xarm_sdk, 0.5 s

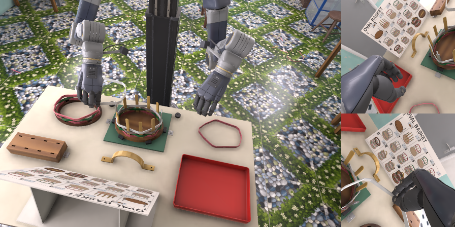R 474 -135 189, 12 -15 -98, 95 31 7, 0, tips 15 41 124, 22 52 126, 3 54 125, -13 48 121, -28 50 109. L 433 238 218, 0 0 -100, -86 50 0, 17, tips 15 -31 124, 21 -63 126, 4 -63 126, -13 -64 121, -27 -66 109. Base. Camera 977 170 813, -63 -5 -77, -16 98 7
right.set_servo_cartesian([473.8, -135.2, 189.1, 176.0, 10.1, 107.7])
right.set_gripper_position(0)
right.move_thumb(15.1, 40.9, 123.7)
right.move_index(21.7, 52.4, 125.9)
right.move_middle(3.4, 53.9, 124.7)
right.move_ring(-12.8, 48.1, 121.1)
right.move_little(-27.6, 50.0, 109.1)
left.set_servo_cartesian([433.2, 237.7, 217.5, -179.9, 0.0, -120.3])
left.set_gripper_position(154)
left.move_thumb(14.8, -30.7, 124.3)
left.move_index(20.9, -63.1, 125.5)
left.move_middle(4.1, -63.2, 125.5)
left.move_ring(-12.8, -63.8, 121.1)
left.move_little(-27.5, -65.7, 109.4)
base.move(0.0, 0.0, 0.0)

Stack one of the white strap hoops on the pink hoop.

right.set_servo_cartesian([463.3, -257.5, 178.0, 176.0, 10.4, 109.2])
right.move_thumb(17.1, 55.9, 117.7)
right.move_index(20.3, 41.8, 121.7)
right.move_middle(3.8, 50.2, 122.9)
right.move_ring(-12.8, 48.0, 121.1)
right.move_little(-27.5, 50.0, 109.1)
left.set_servo_cartesian([433.4, 238.0, 217.3, -179.9, 0.0, -120.3])
left.move_thumb(14.7, -30.7, 124.8)
left.move_index(20.8, -63.5, 125.3)
left.move_middle(4.1, -62.7, 125.4)
left.move_ring(-12.8, -63.7, 121.1)
left.move_little(-27.2, -65.5, 108.7)
base.move(0.1, 0.1, 0.0)
